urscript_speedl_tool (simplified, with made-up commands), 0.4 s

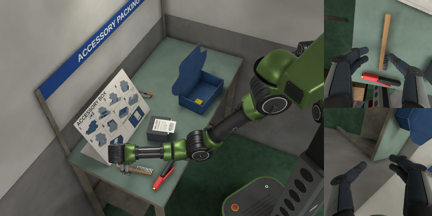R 581 1274 1381, -66 64 40, -73 -67 -12, 51, tips 0 -35 146, 12 33 147, -12 33 147. L -226 1366 799, 1 100 0, 29 0 96, 43, tips 0 31 146, 12 -29 147, -12 -30 147. Base. Camera 2259, -4 76 65, 100 5 0

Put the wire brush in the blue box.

right: speedl(in_tool([0.000, 0.000, 0.000, 0.00, 0.00, 0.00]), a=5)
right: rq_move(153)
right: set_thumb([0.000, 0.000, 0.000])
right: set_index([0.000, 0.000, 0.000])
right: set_middle([0.000, 0.000, 0.000])
left: speedl(in_tool([-0.002, 0.025, 0.110, 0.01, 0.01, 0.02]), a=5)
left: rq_move(200)
left: set_thumb([0.000, -0.017, 0.000])
left: set_index([0.000, 0.020, 0.000])
left: set_middle([0.000, 0.019, 0.000])
set_base([0.000, 0.000, 0.000])
